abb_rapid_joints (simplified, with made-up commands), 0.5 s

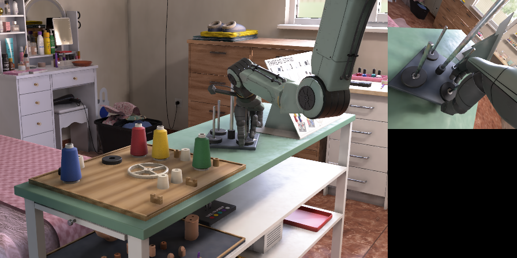R joints 27 8 91 -29 -74 50, 514 -319 35, -1 -2 -100, 25 -97 2, 71, tips 19 8 149, 31 99 150, 8 99 150, -13 50 73. Torso joints 752. Base. Camera -245 1083 464, 55 -80 -25, -82 -57 1
MoveAbsJ [27.3,7.8,90.8,-29.2,-74.0,50.1], v10, fine, tool0;
g_MoveTo 71.4;
Set_thumb [19.1,8.2,148.9];
Set_index [31.1,98.6,150.1];
Set_middle [8.4,98.9,150.2];
Set_ring [-13.3,50.4,72.5];
Set_torso [751.8];
Set_base [0.0,0.0,0.0];

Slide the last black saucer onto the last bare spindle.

MoveAbsJ [28.0,7.3,97.1,-28.4,-78.7,46.6], v80, fine, tool0;
g_MoveTo 71.6;
Set_thumb [19.1,10.2,148.9];
Set_index [31.1,101.5,150.0];
Set_middle [8.3,101.4,149.7];
Set_ring [-13.3,48.2,79.1];
